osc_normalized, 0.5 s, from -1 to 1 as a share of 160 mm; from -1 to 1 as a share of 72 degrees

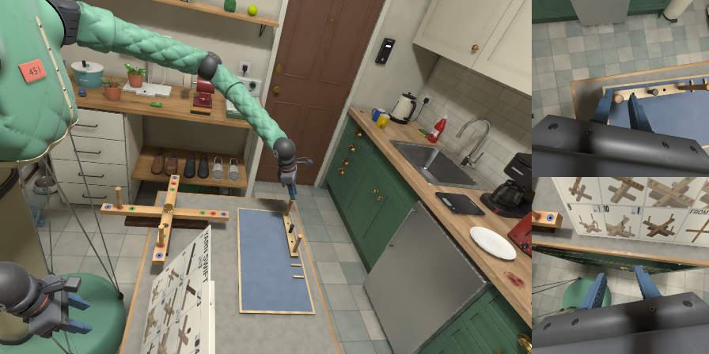R 364 -416 136, 48 22 -85, 42 -91 0, 50. L 947 136 143, 41 -13 -90, -29 -96 0, 29. Camera 613 -803 872, 17 81 -57, 98 -6 21

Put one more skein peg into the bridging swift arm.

[0.002, -0.001, -0.001, 0.000, 0.000, 0.000, 0.09, 0.001, -0.002, -0.370, 0.000, 0.000, 0.000, 0.48]
